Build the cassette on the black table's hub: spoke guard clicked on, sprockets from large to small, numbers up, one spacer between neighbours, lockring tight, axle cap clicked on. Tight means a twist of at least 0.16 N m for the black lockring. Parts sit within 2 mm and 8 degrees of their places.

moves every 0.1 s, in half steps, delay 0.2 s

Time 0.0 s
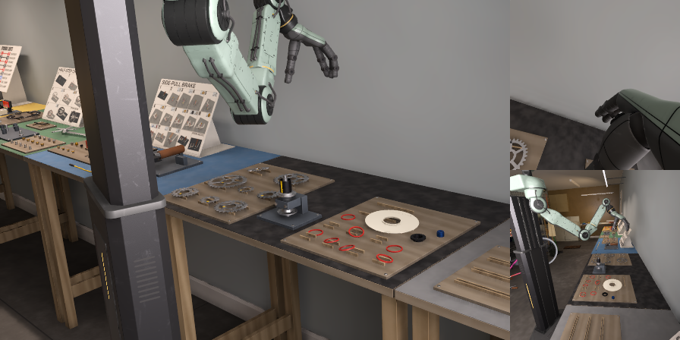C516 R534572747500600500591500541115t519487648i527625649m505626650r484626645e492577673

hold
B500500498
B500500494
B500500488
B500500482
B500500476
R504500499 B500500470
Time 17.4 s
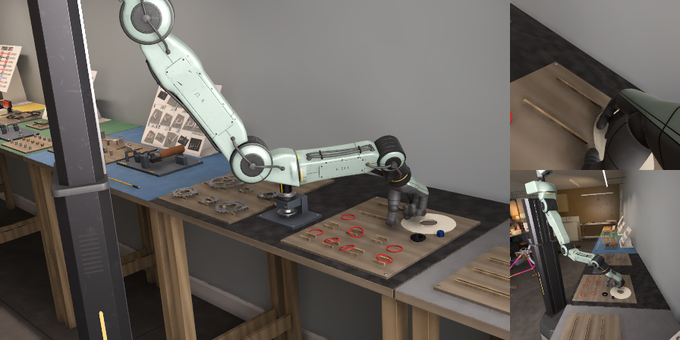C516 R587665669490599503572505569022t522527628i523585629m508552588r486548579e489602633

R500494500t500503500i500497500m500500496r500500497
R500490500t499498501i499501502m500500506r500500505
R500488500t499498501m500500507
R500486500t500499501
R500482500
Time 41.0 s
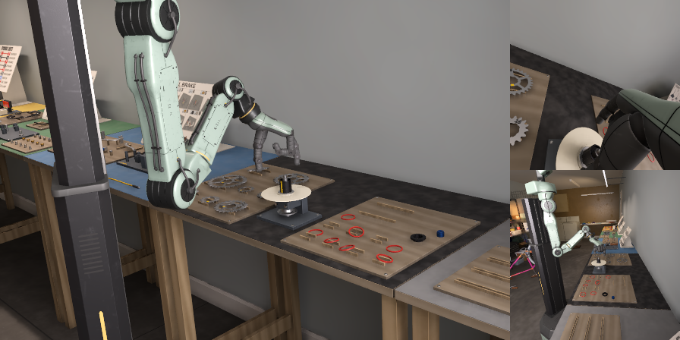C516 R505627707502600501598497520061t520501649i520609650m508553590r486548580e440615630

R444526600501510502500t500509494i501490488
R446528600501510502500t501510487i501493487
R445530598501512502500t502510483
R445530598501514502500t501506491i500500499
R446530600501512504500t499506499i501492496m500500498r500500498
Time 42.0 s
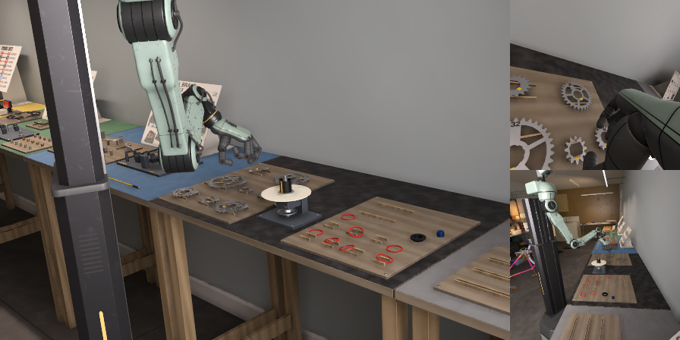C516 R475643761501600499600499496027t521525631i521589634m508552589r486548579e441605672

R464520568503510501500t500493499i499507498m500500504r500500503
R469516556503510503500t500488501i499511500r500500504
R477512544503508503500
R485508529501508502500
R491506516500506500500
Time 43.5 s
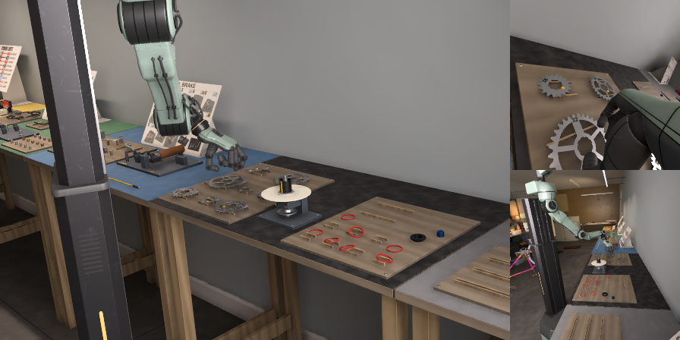C516 R463656783499600500598501482030t522522630i522590631m508552590r486548579e436586699

R500528500
R500518500
R500510500
hold
hold
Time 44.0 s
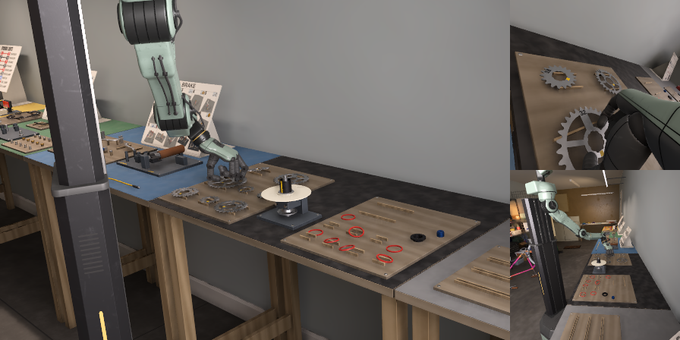C516 R463664783500600500598500480030t522522630i522590630m508552590r486548579e436583702

Rt500502499i500498500
R500506500t500505499i500495500
hold
Rt500504500i500496501
Rt501500500i500499500
Rt500502500i500497499m500500498r500500498
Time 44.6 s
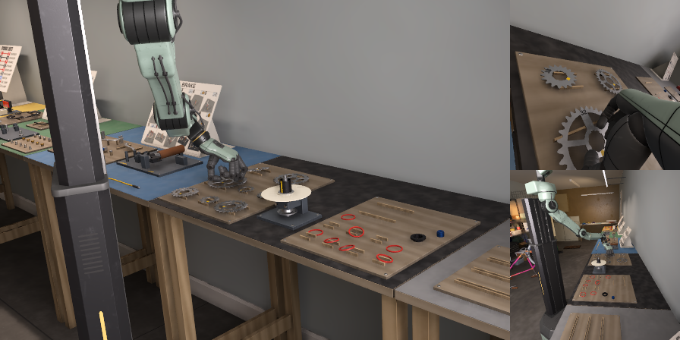C516 R463664784500600501598500480024t522526629i522586631m508552590r486548579e436583702

Rt501503499m500499496r500500496
Rt500504499i500496499
Rm500500496r500500497
Rm500500496r500500497
Rm500500496r500500497
Rm500500496r500501497
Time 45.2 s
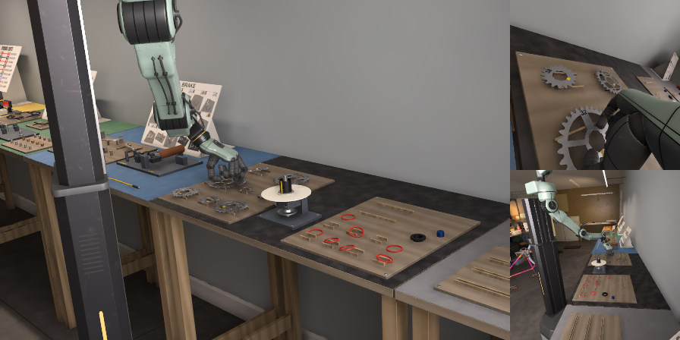C516 R463664784500600501598501480023t522526628i522586630m508552585r486548575e436583702

hold
R501502497m500501497r500501498
R501500497
R501496497m500501498r500501498
R499490498
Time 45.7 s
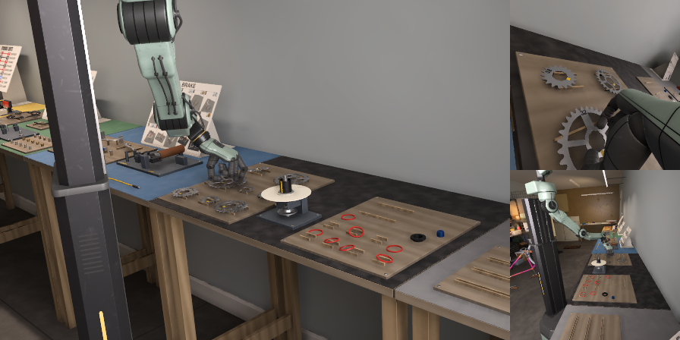C516 R463664783500600501598501480023t522527629i522586630m508552579r486550571e436583702

R500482500
R500478500
R500478500
R500480500
hold
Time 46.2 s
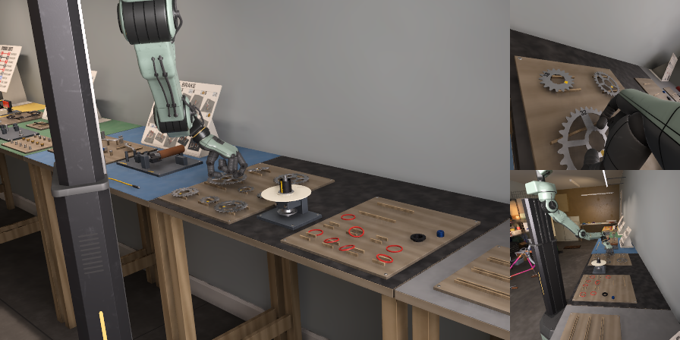C516 R463660783499600501598501480024t522527629i522586630m508553578r486551569e436585701

hold
R510492481
R521484463
R528480448
R532476440
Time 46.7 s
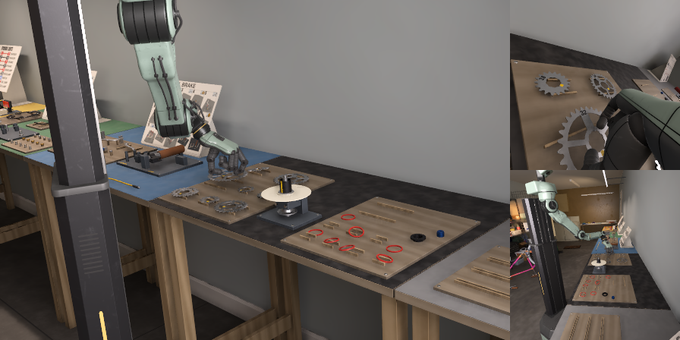C516 R464657781500600500598501480024t522527629i522586630m508553578r486551569e436587698

R534474435
R539472429
R545468423
R550464412
R552462407
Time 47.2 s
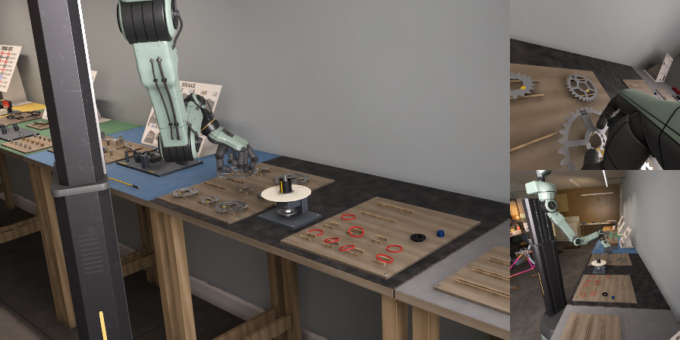C516 R474650763499600501598501480024t522527629i522586630m508553578r486551569e440601681

R552462405
R552462405
R553462405
R553462405
R554464407
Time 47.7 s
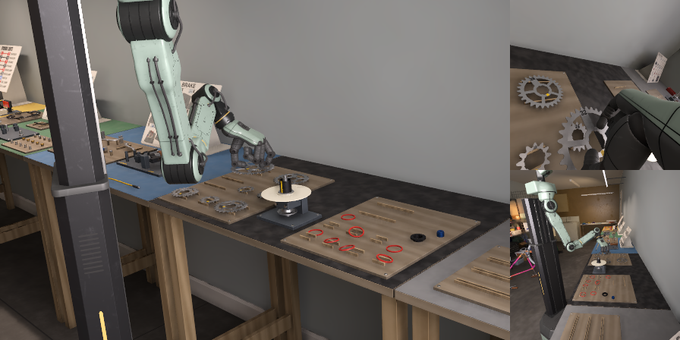C516 R488639738499600501598501481024t522527629i522586630m508553578r486551569e444610661

R552468407
R548476413
R545482418
R540490427
R536496434
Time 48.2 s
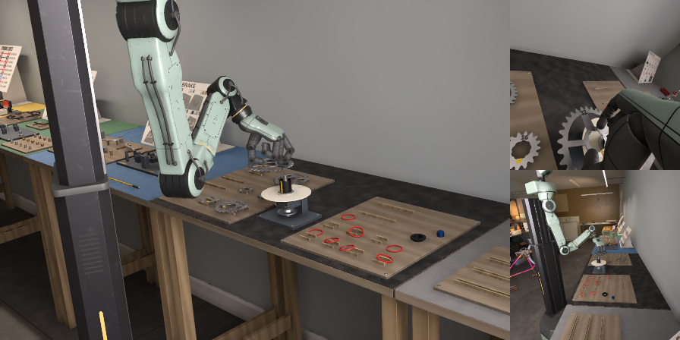C516 R502631713499600501598501481024t522527629i522586630m508553578r486551569e445614644

R530506447
R522514460
R513522476
R506528492
R500524500
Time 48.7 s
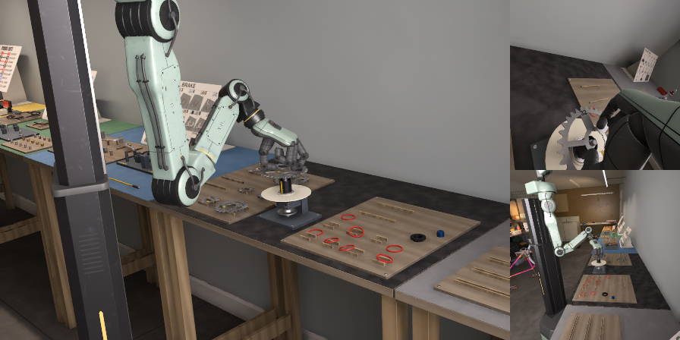C516 R510632698499600501598501480024t522527629i522586630m508553578r486551569e442615634

R501516502
R500508500
hold
hold
R500502500499500498500
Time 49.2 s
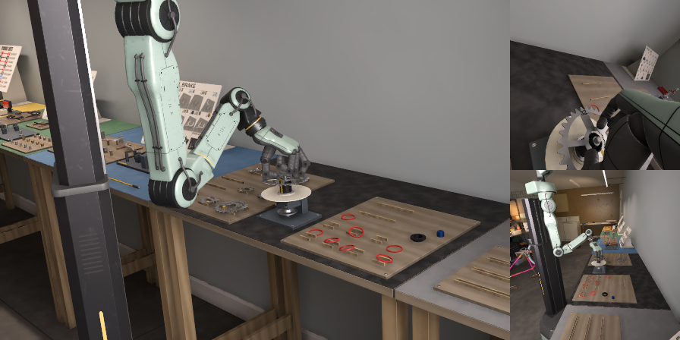C516 R511637697499600500598501480024t522527629i522586630m508553578r486551569e441615631

R500506500501500497500
hold
R500502500
R500504500
R500504500
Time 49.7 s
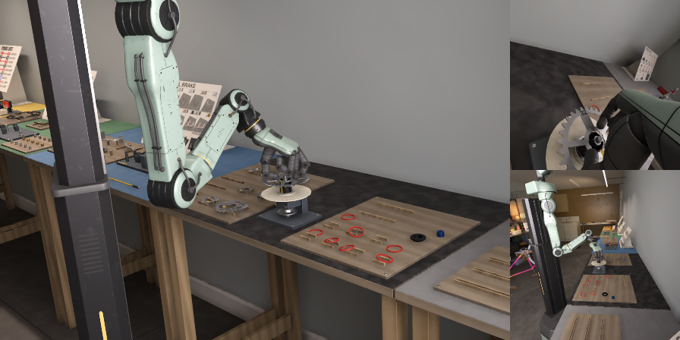C516 R511638697501600501598500480024t522527629i522586630m508553578r486551569e440615630

R500504500
R500506500
hold
hold
R500500500499502498500
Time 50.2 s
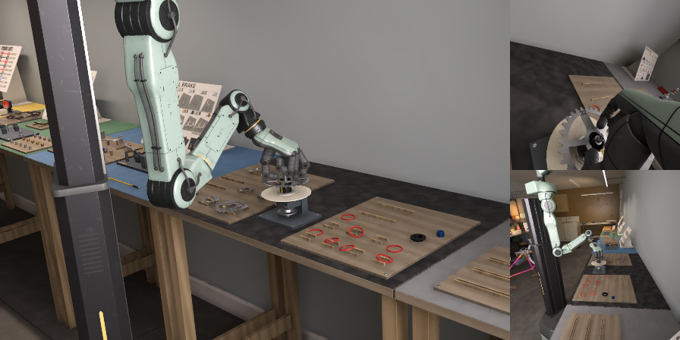C516 R511638698501600501598500480023t522527628i522586630m508553578r486551569e440615630

R498496501501502497500
R498496501501500497500
hold
R499500498
R502502499
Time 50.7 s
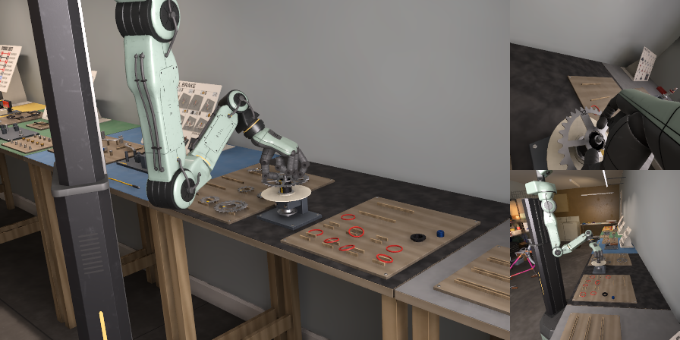C516 R510638698502600501598498480023t522527628i522586630m508553578r486551569e440615630

R502504499
R500504500
hold
R500502500
hold
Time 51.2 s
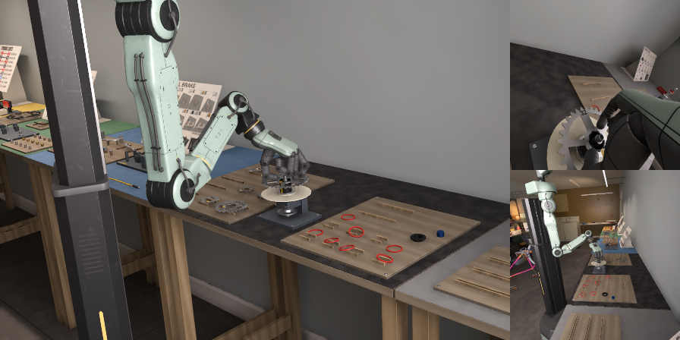C516 R510639698502600502598498480023t522527628i522586630m508553578r486551569e440615629

hold
R500500500
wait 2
R500508500
R500514500
R500514500
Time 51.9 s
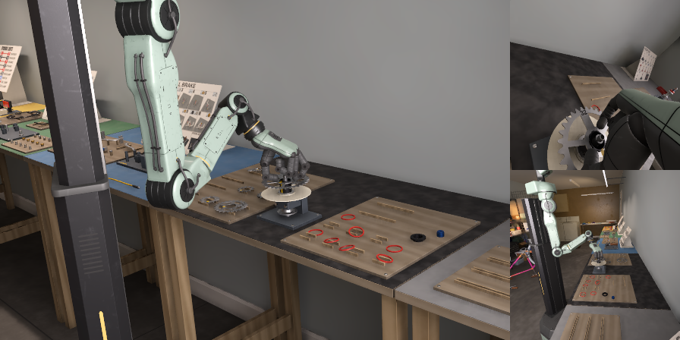C516 R510639698502600502598498480023t522527628i522586630m508553578r486551569e440615629

R500508500
hold
hold
R500500500t500501500
Ri500499500
Rt500499500i500501500
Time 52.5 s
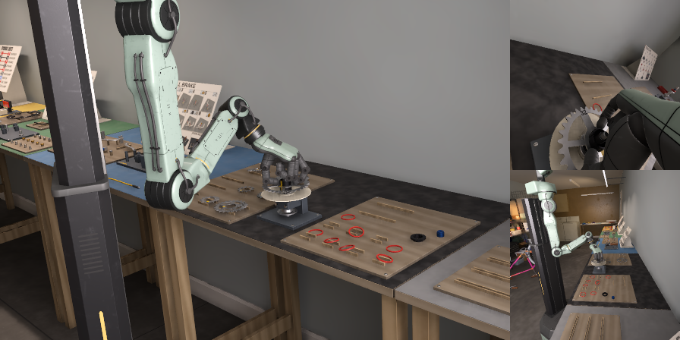C516 R510642698502600502598498480023t522527628i522586630m508553578r486551569e439615628

hold
Rt500499500i500502500
Rt500498500i500502500
Rt500496500i500503500
hold
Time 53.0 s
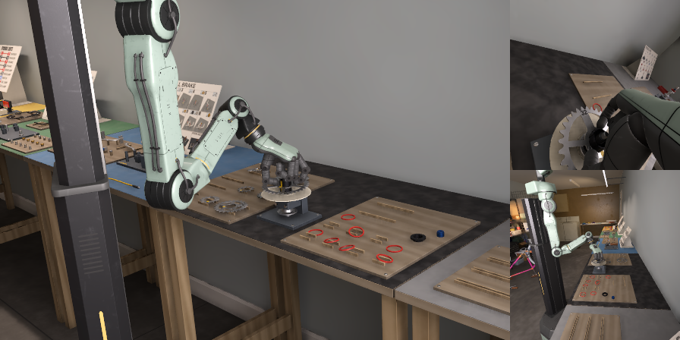C516 R510642698502600502598498480025t522526629i522587631m508553578r486551569e439615628

Rm500499503r500499503
Rm500500507r500499506
Rm500500507r500499507
R500500500m500500507r500499505
Rm500500506
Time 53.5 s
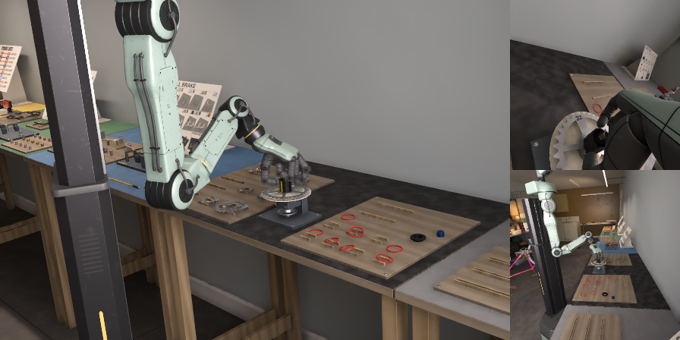C516 R510642698502600502598498480030t522522629i522590631m508552580r486550572e439615628

R501500502
R501498502m500501504
R501492502m500501503
R501482502
R501466502
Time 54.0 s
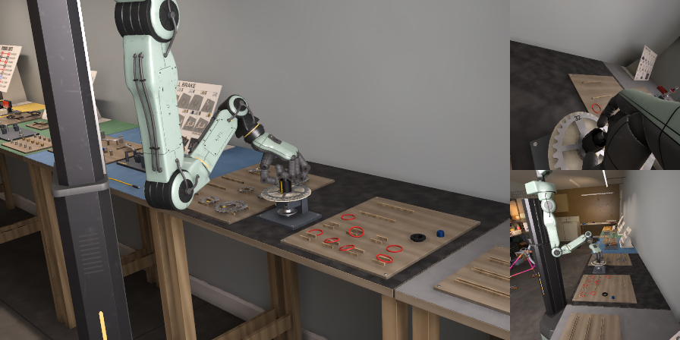C516 R510641697502600502598498480030t522522629i522590631m508552587r486549577e439615628

R500454500r500500501
R500454500r500500502
R502464499
R502480499
R500494500r500500501
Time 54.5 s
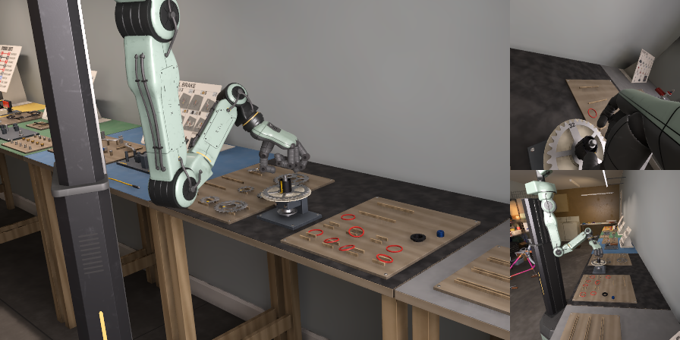C516 R510632698502600502598498480030t522522629i522590631m508553589r486548578e441615632

hold
hold
R520500495t500502500i500498500
R542502487t500503500
R569504480t500507498i500494498m500500497r500500497
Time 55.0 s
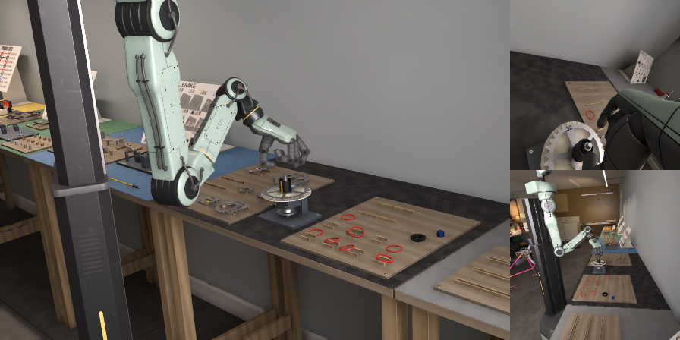C516 R511629697502600502598498480030t522522629i522590631m508553589r486548580e442615633

R589504475500500500500t500500501i500499500m500500501r501500500
R586512474t500499500i500501500m500500501r500500501
R577524477
R573540478499500498500
R571552479498500501500
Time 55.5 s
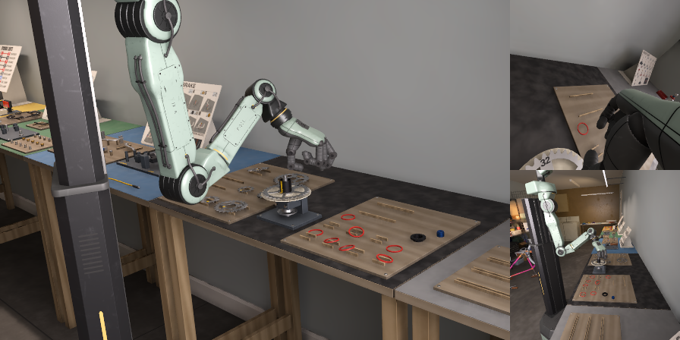C516 R531632692501600501598500480026t522525629i522587630m508553589r487548580e447615637

R564556482
R554556485
R542548487
R531538491499500498500
R520526495
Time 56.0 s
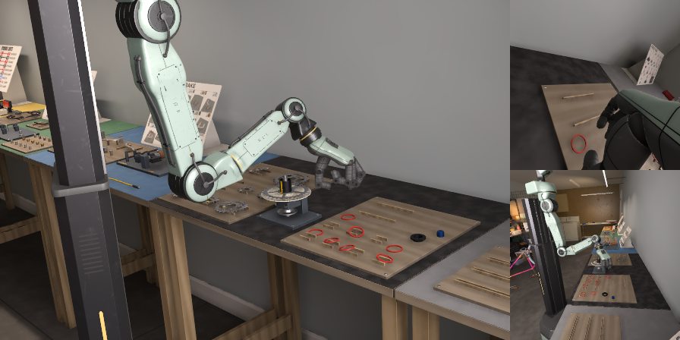C516 R548646687499600500598501480026t522525628i522588630m508553589r486549580e452614638

R512516498
R506508498
hold
hold
hold
